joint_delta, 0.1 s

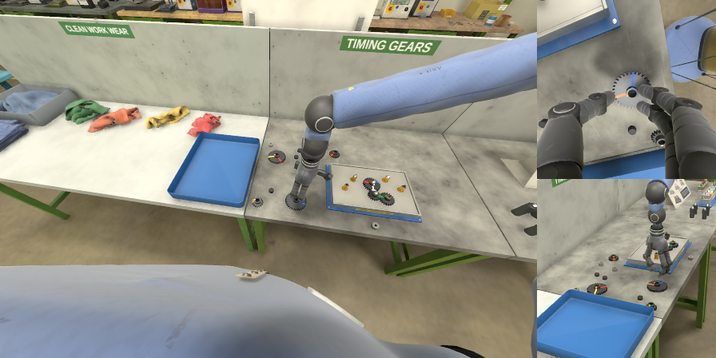R joints 102 15 -114 123 -67 -2 26, 544 35 76, 1 0 -100, -98 18 -1, 37, tips 0 -30 176, 15 29 178, -15 29 178. Torso joints 710. Base. Camera 125 23 707, 55 21 -81, 35 -93 0

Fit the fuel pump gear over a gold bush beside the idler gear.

R479482491490506479483501t500499500i500500499m500501499 B500500500
